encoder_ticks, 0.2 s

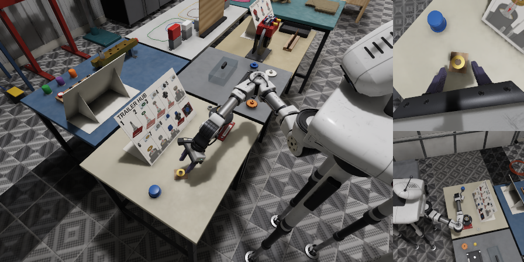R joints 34 90 -94 131 -109 62 35, 596 293 67, 20 46 -87, 92 -40 1, 60. Torso joints 599. Base. Camera 192 643 944, 44 -47 -77, -73 -68 0
2431,3076,983,3534,806,2750,2446,60,599,0,0,2048

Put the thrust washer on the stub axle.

2406,3058,956,3511,773,2741,2454,60,599,0,0,2048
